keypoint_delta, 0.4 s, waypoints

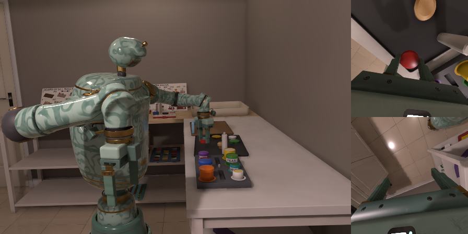R -136 297 661, 1 100 -1, 27 1 96, 110. L 136 419 1518, 0 100 0, 54 0 -84, 46. Base. Camera 490, -1 19 98, 100 4 0

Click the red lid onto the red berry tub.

R500500500 L488483355493500508504500491 B500500500
